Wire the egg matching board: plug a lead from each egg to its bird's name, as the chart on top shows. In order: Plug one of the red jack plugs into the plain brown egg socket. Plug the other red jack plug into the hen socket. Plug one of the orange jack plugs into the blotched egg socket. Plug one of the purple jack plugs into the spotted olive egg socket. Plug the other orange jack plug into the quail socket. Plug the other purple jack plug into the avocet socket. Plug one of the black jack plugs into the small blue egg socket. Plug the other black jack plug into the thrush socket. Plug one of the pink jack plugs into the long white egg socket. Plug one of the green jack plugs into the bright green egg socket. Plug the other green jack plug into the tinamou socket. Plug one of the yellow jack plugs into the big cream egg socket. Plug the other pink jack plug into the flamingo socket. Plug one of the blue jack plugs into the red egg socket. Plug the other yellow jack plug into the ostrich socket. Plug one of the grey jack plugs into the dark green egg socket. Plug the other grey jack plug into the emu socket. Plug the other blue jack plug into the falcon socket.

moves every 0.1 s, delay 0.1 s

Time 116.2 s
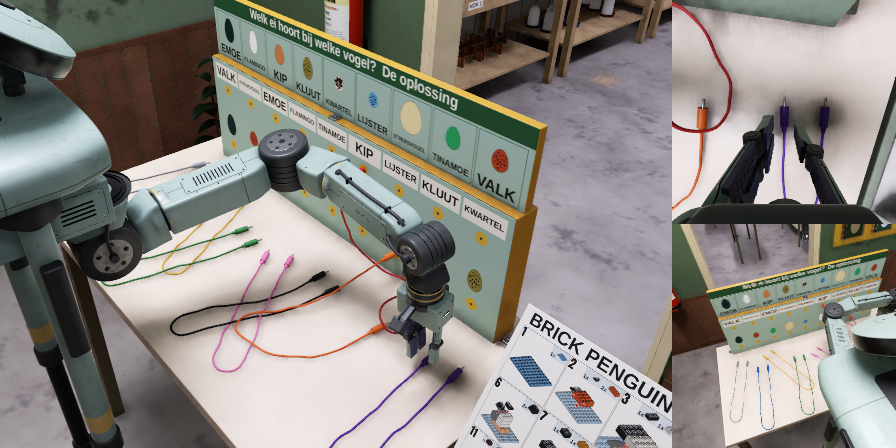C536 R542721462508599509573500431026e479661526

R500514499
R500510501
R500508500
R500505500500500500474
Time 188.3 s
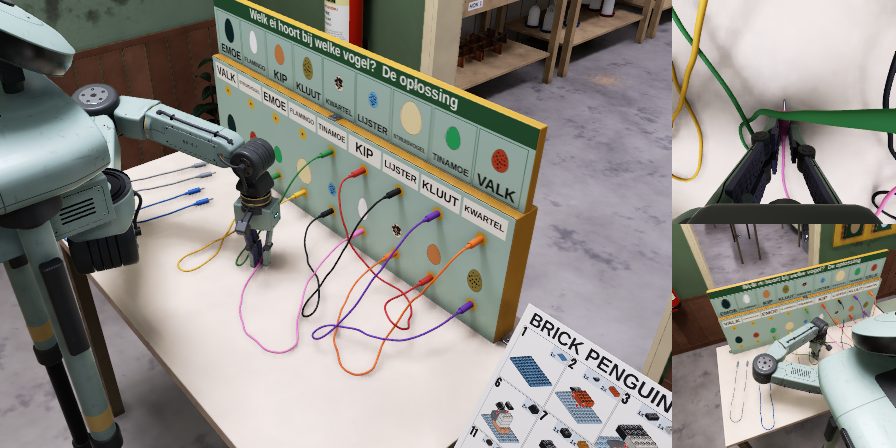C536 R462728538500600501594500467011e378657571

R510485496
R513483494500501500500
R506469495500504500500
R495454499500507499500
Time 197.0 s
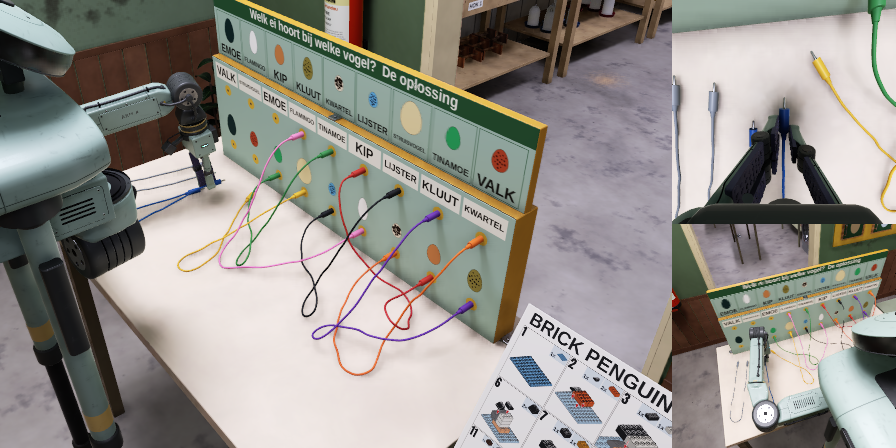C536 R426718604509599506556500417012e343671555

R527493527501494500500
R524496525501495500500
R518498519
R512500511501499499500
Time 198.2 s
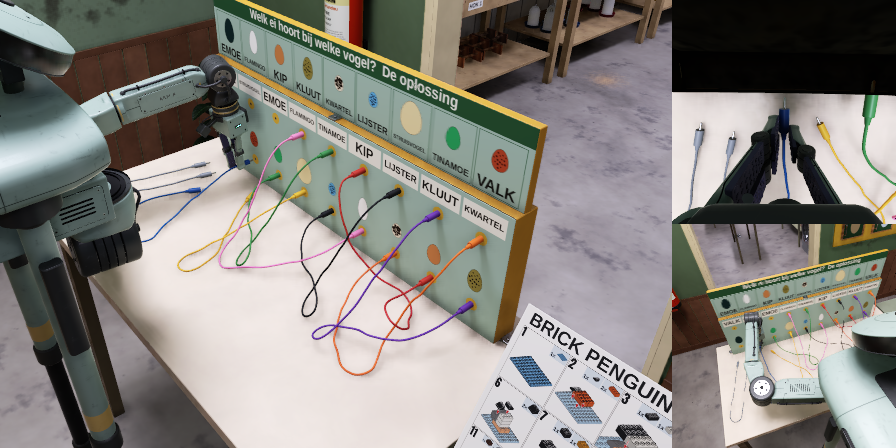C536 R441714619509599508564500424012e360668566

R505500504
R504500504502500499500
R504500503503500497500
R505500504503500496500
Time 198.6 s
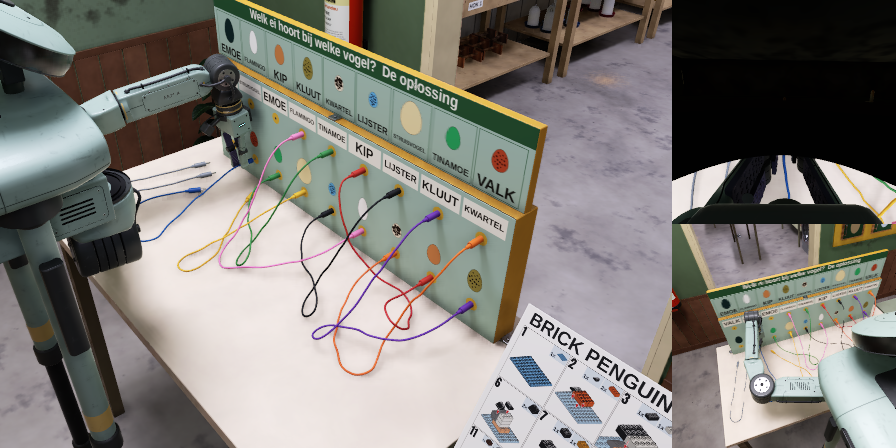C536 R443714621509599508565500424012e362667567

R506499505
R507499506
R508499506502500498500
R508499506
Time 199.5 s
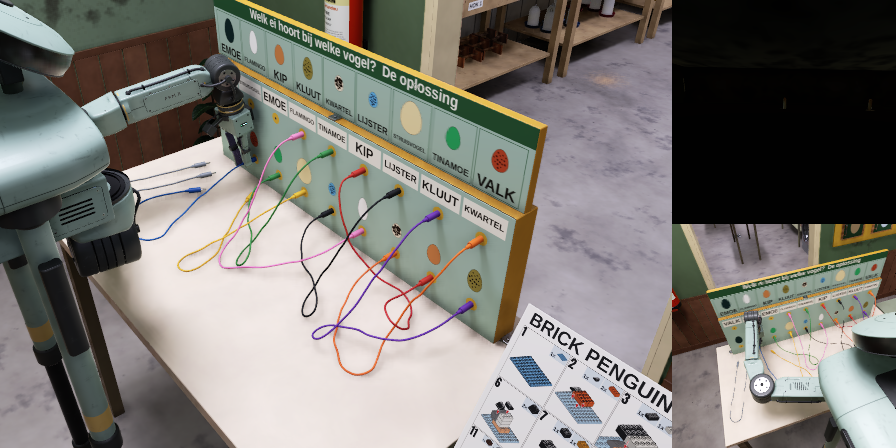C536 R445714622512599510565500424012e363668567

R498500499
R499500499500500500514
R499500499
hold
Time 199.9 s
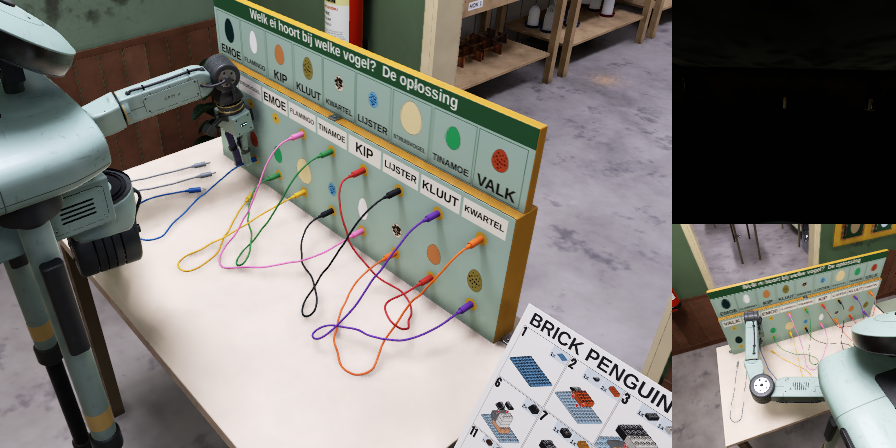C536 R445714622512599510565500424016e363668567

hold
hold
hold
R500493497
R500486494499498501500e499489498
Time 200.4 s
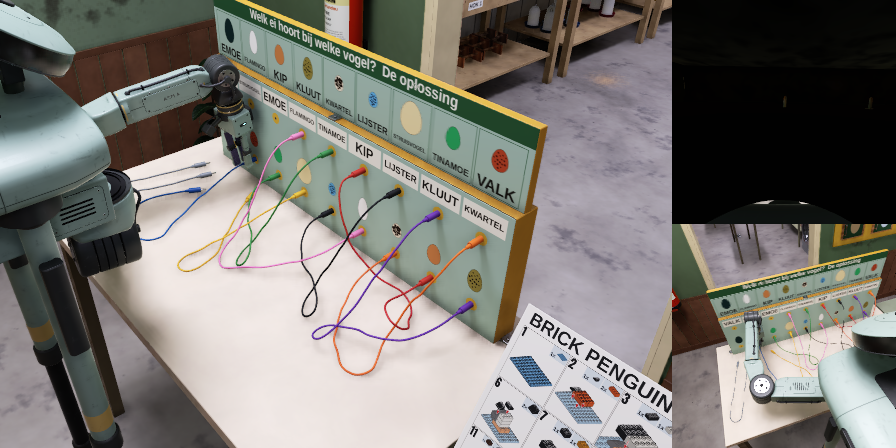C536 R444714622512599510565500424026e362668567

R501486487499493501500
R503492480498488501500
R503500475497485501500
R503506473497483501500
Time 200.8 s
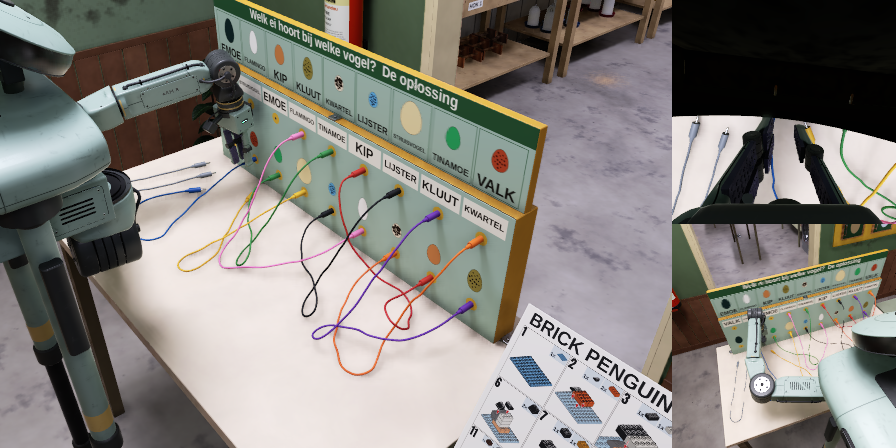C536 R445710616510599510573499432026e362664566

R504512472497481501500e496499498
R505515474496481500500e498500499
R505516477496483500500
R503517481497486500500
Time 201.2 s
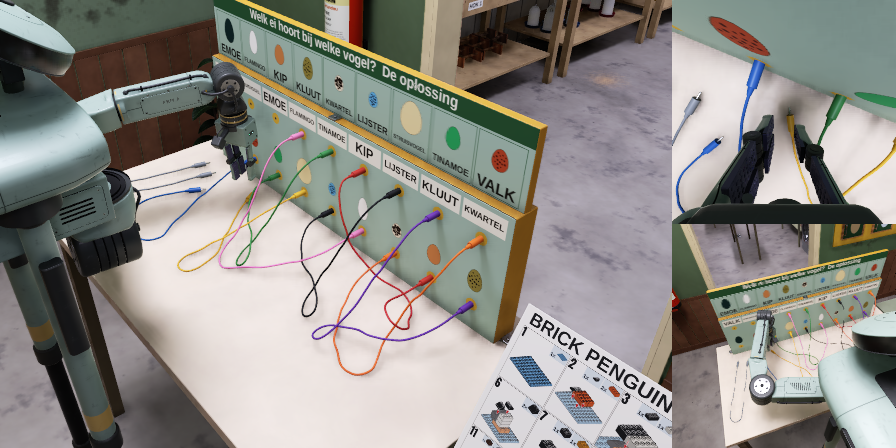C536 R447715604507600507589498454026e360664565

R503517487498492500500
R502515492499497500500
R501509496
R500503499
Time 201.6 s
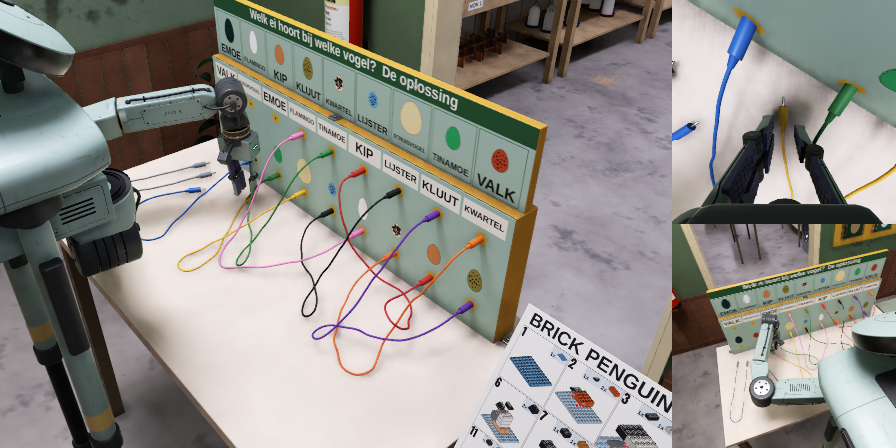C536 R448721599506600506593497464026e360667565

hold
hold
R500506501
R500512501499501501500
R500514501
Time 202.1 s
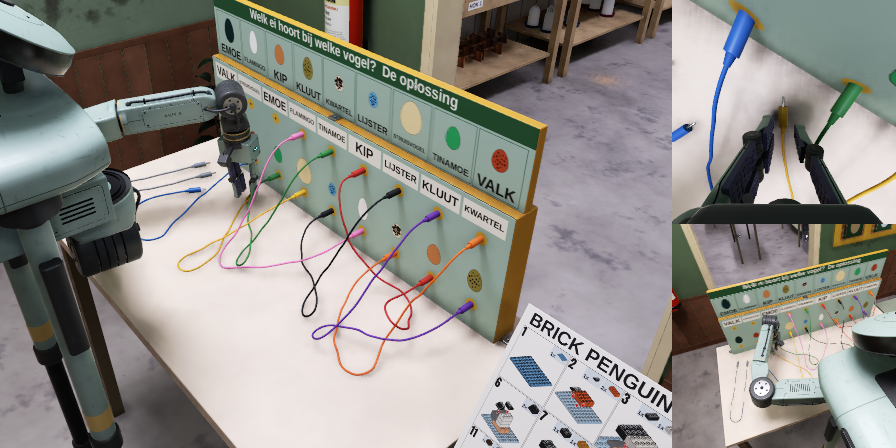C536 R448723599506600505593497463026e359668565

R500511500
R499507500
R499504500500500500474
hold
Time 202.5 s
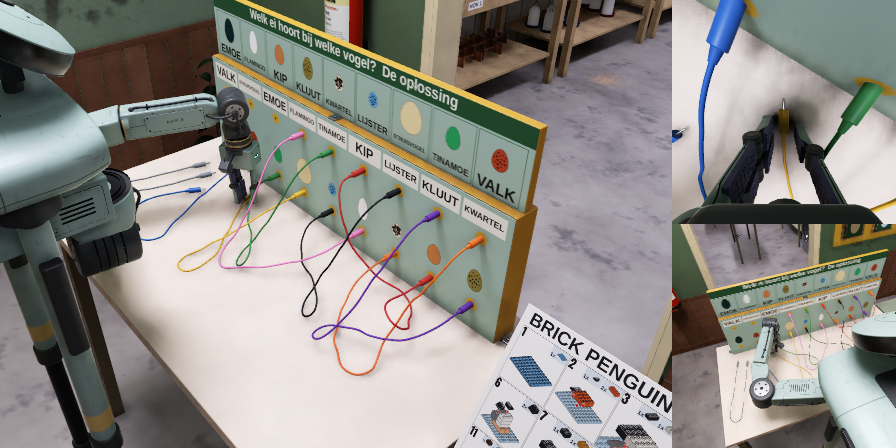C536 R447727600505600505593497463026e360670566

R500501500
hold
R500501500
hold
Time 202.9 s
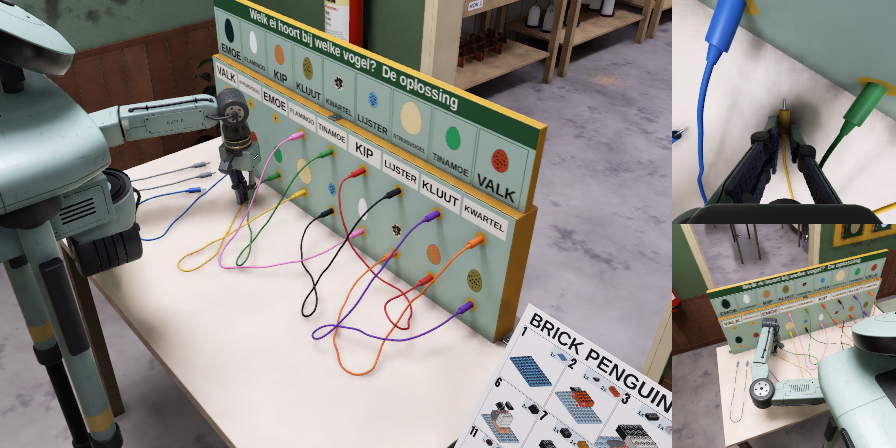C536 R447728600505600505593497463012e360671566

hold
R499493501e499493499
R497484503500501500500e498488498
R492473508500504500500
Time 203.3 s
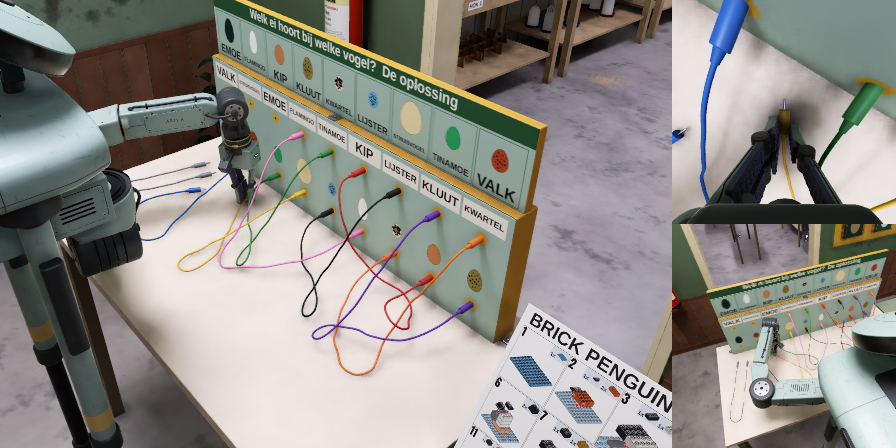C536 R447726600505600505593497462012e360670566

R486466513500508500500
R481460516500512501500
R479455519500514501500e495480494
R481452518501515501500e499477495
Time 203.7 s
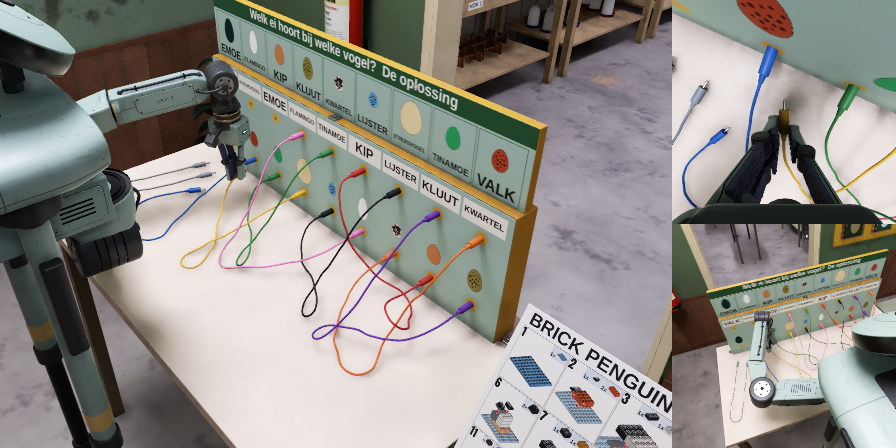C536 R442713604505600504588498453012e358664564

R485449516501516501500e504476497
R492447513501517501500e510477500
R500447512500516501500e517476502
R506454513501513501500e522478504
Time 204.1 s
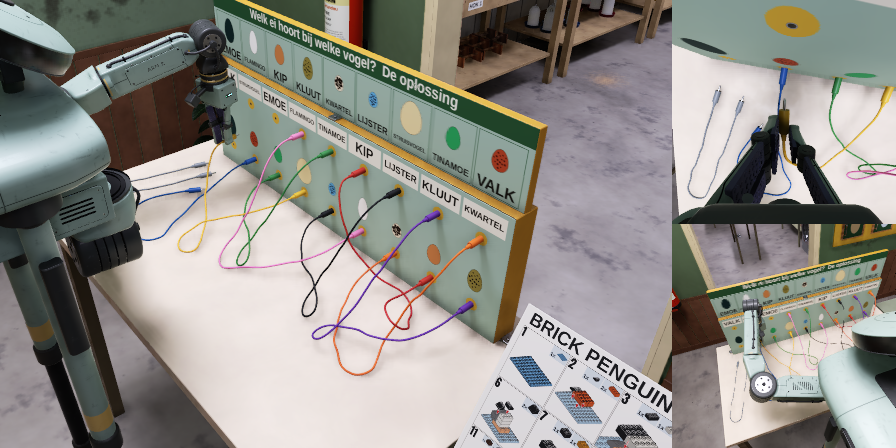C536 R436692611505600504575499434012e359655563

R510464515501509501500e524483505
R511477515501505501500e523488506
R510489513500502500500e518493505
R506497508
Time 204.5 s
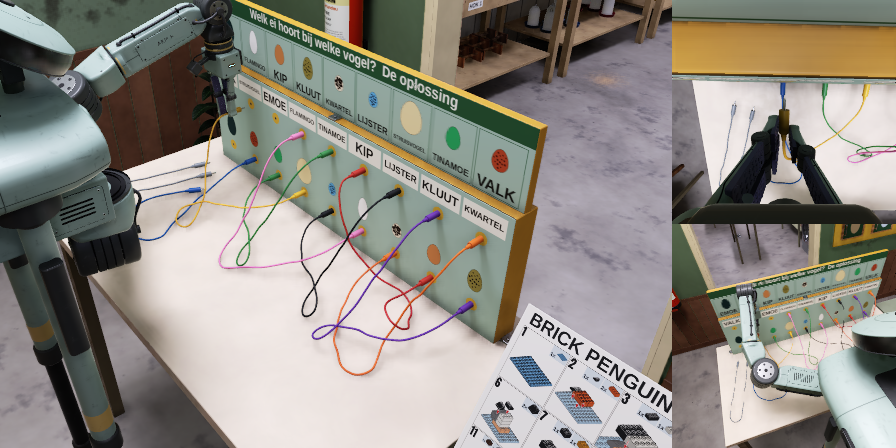C536 R439676617505600503565500424012e368647565

hold
hold
hold
R503501502
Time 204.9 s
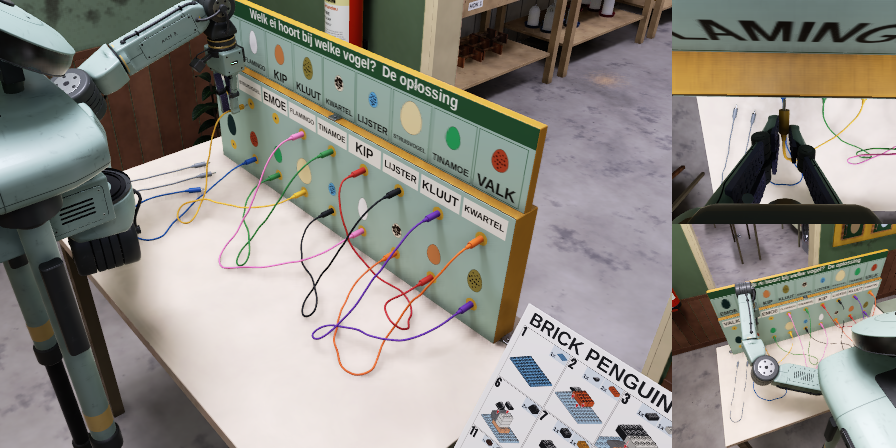C536 R441675619505600503564500424012e371647565

R505501504500500501500
R506501505
R506500505
R505499505
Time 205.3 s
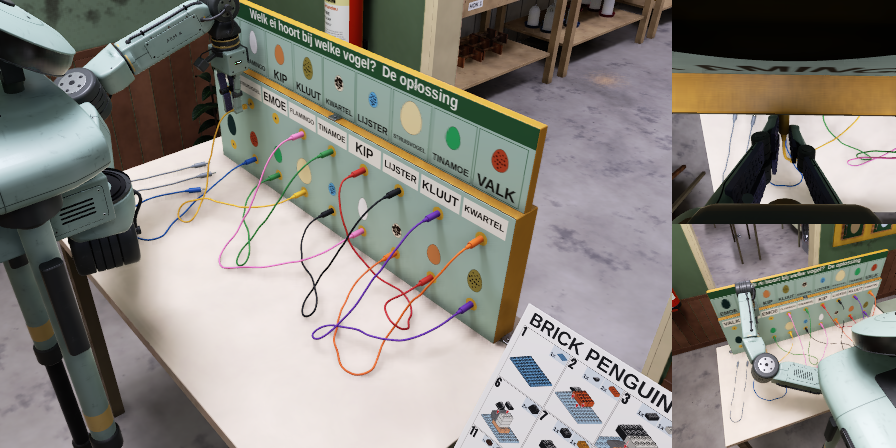C536 R442676620504600503564500424012e373647566

R505500504
R506500504501500499500
R506500505
R507500506502500498500
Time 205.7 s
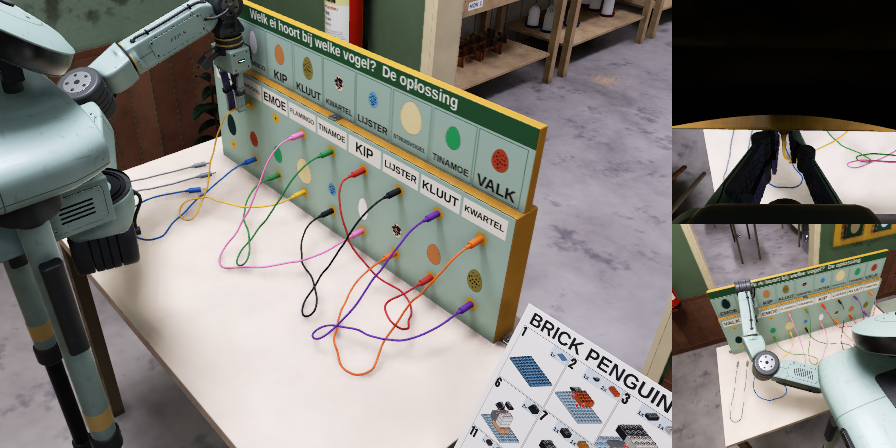C536 R444675622504600504565500424012e376647567

R508500506
R508500506
R507500505
hold
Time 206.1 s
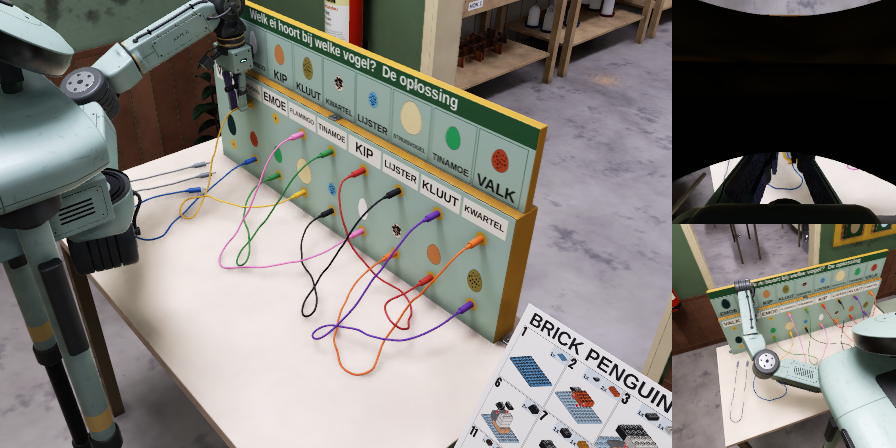C536 R445675623504600504564500424012e377647568

hold
R502500502502500499500
R499500500501500500500
R498500499500500500500
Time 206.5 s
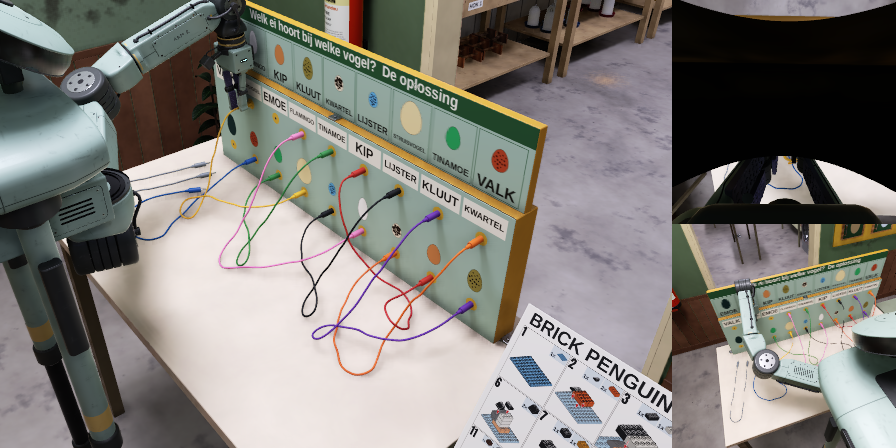C536 R445675623504600504565501424012e378647568

R499500499500500500514
hold
hold
hold
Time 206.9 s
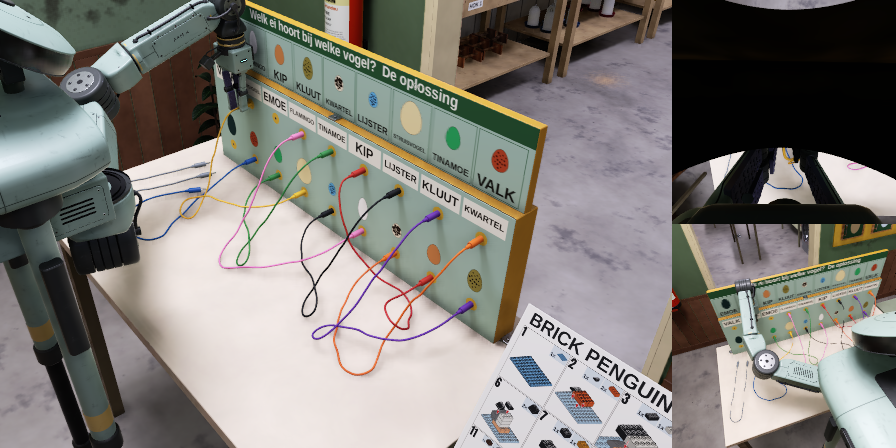C536 R445675623504600504565501424016e377647567

hold
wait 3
R498494501
R494488503
R484491507500502499500e494494496
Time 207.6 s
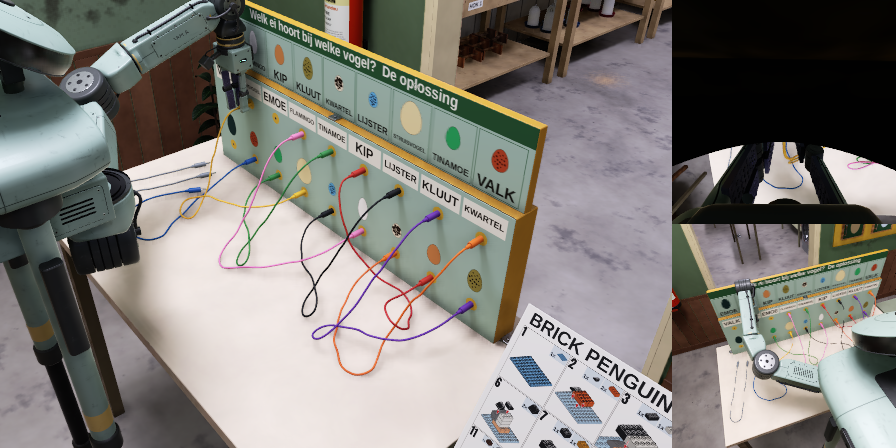C536 R445675622503600504565501424026e377646567

R474502511500504499500
R469520511500505499500
R471535508501507499500
R475543504501508499500e469525495
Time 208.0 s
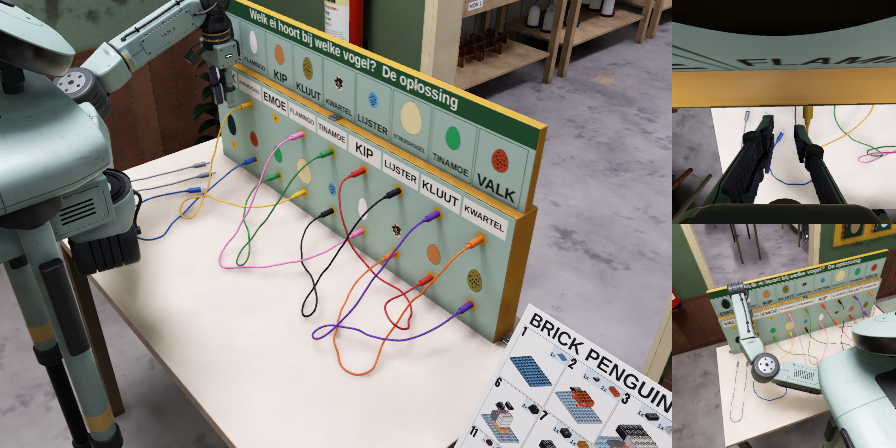C536 R435676626505600504561500421026e372647566

R477545501501507499500e470526494
R477547500501507499500e471528493
R477547500500508498500e474527492
R477545501500508498500
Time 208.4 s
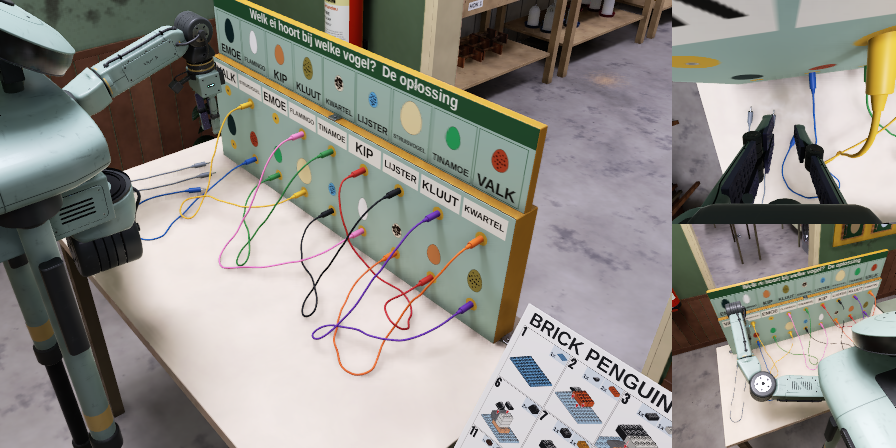C536 R425694627507600505552501415026e359659564

R477544502501507498500
R479541502501506499500
R483536501500504499500e487518493
R490527501500502500500e492511495
